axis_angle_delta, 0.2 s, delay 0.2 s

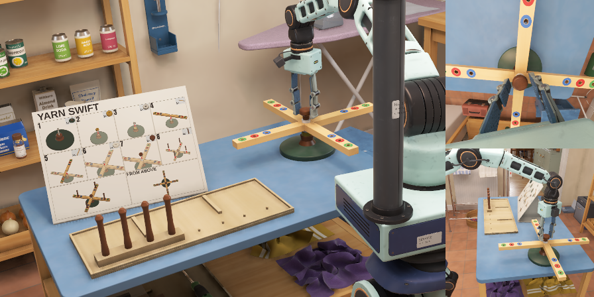R 699 2 952, 1 -1 -100, 85 52 0, 50. Camera -1073 648 1677, 89 -19 -40, -25 -96 -9

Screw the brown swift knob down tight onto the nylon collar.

position: 0.0 0.0 0.0; rotation: -0.01 0.01 1.00 51.4
